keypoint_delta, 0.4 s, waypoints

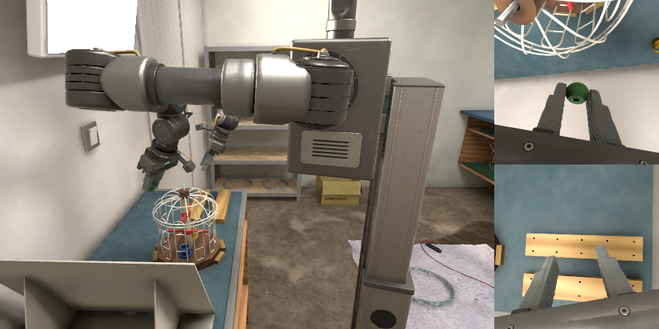R -180 430 1183, -47 87 -10, -20 0 98, 44. L -286 364 838, -43 87 25, -50 1 -87, 25. Base. Camera 1451, 0 34 94, 100 1 0

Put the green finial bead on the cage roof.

R501500500 L579465528508502496477503457 B500500500
